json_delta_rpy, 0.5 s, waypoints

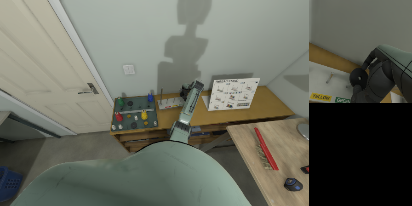R 791 47 128, -2 7 -100, 94 35 0, 30, tips 21 22 134, 21 89 134, 8 54 76, -14 51 67. Base. Head 24 54. Camera 97 30 865, 54 24 -81, 41 -91 0

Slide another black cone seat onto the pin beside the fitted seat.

{"arm": {"position": {"x": 0.1, "y": 3.1, "z": -37.0}, "rotation": {"roll": 0.0, "pitch": -0.1, "yaw": -0.1}, "grip": 0.13, "thumb": {"thumb_x": 0.9, "thumb_y": 9.1, "thumb_z": -2.1}, "index": {"index_x": 1.0, "index_y": -7.7, "index_z": -1.9}, "middle": {"middle_x": 0.0, "middle_y": 0.0, "middle_z": 0.3}, "ring": {"ring_x": 0.5, "ring_y": 0.0, "ring_z": 0.4}}}
